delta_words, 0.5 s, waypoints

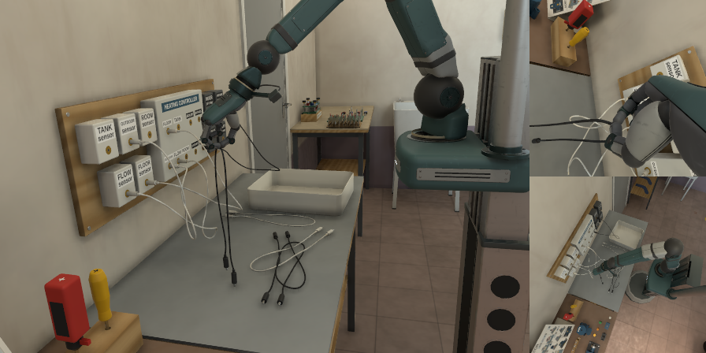R -122 217 990, -11 97 23, -90 1 -44, 0, tips 18 39 107, 19 52 108, 6 44 63. Base. Camera 566, -2 28 96, 100 5 0

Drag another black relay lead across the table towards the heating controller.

R right 13 down 85 away 72 cw 7t500504498i500497498m500501500 B500500500
